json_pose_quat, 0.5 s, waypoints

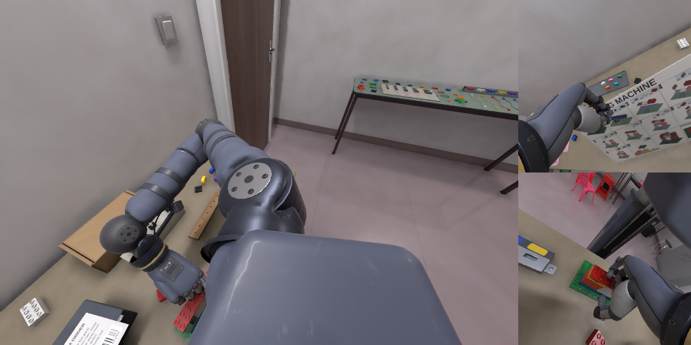R 237 -171 83, 0 0 -100, -92 38 0, 24, tips 16 20 107, 16 74 108, 6 43 74, -10 41 65, -21 39 59. L 398 359 321, 0 0 -100, -100 0 0, 0, tips 15 -41 124, 23 -50 125, 6 -49 125, -10 -41 60, -22 -40 55. Base. Head -83 46. Camera 60 -80 603, 8 -69 -72, -99 -12 0
{"right": {"position": [0.237, -0.171, 0.083], "rotation": [0.001, -0.556, 0.831, 0.001], "gripper": 0.024, "thumb": [0.016, 0.020, 0.107], "index": [0.016, 0.074, 0.108], "middle": [0.006, 0.043, 0.074], "ring": [-0.010, 0.041, 0.065], "little": [-0.021, 0.039, 0.059]}, "left": {"position": [0.398, 0.359, 0.321], "rotation": [0.000, -0.707, 0.707, -0.001], "gripper": 0.000, "thumb": [0.015, -0.041, 0.124], "index": [0.023, -0.050, 0.125], "middle": [0.006, -0.049, 0.125], "ring": [-0.010, -0.041, 0.060], "little": [-0.022, -0.040, 0.055]}, "base": [0.000, 0.000, 0.000], "head": [-1.451, 0.800]}

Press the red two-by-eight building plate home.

{"right": {"position": [0.237, -0.175, 0.065], "rotation": [0.001, -0.556, 0.831, -0.001], "ring": [-0.010, 0.040, 0.066]}, "left": {"position": [0.397, 0.359, 0.321], "thumb": [0.015, -0.043, 0.123], "index": [0.023, -0.049, 0.125], "middle": [0.006, -0.048, 0.124], "ring": [-0.010, -0.041, 0.059], "little": [-0.021, -0.040, 0.054]}}
